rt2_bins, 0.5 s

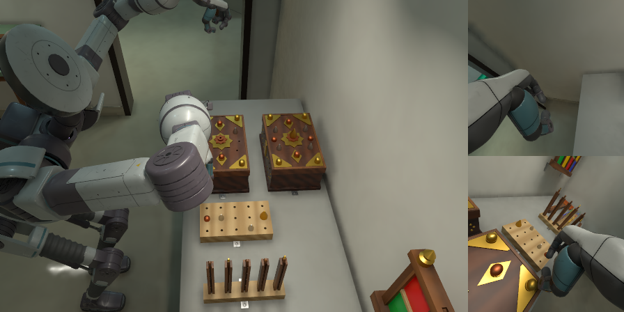R 551 -13 161, 0 1 -100, 34 -94 -1, 13, tips 24 35 134, 26 81 136, 9 55 93. L 622 557 376, -1 0 -100, -77 -64 1, 10, tips 24 -37 133, 26 -79 135, 9 -54 93. Base. Camera 587 -807 1130, 6 66 -74, 100 -6 2

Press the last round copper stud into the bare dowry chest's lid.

0 131 52 86 128 128 128 227 128 128 128 128 128 128 128 128 128 128 128 128 128 128 128 233 128 128 128 128 128 128 128 128 128 128 128 128
